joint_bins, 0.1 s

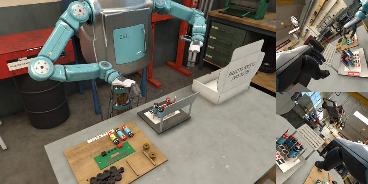R joints 34 56 -89 134 -42 -69 93, 380 -151 992, 57 12 -81, 79 17 59, 12, tips 15 28 124, 16 66 126, 6 44 74. L joints 36 68 -47 128 69 -33 -1, 415 165 1084, 24 -31 -92, -56 73 -39, 30, tips 15 -24 124, 24 -69 125, 6 -69 125. Torso joints 424. Base. Camera 994 -622 1557, -66 51 -55, 61 79 0

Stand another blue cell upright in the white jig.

134 135 121 127 126 139 112 32 128 128 128 128 128 128 128 128 128 128 128 128 128 128 128 128 80 128 128 128 128 128 128 128 128 128 128 128 128 128
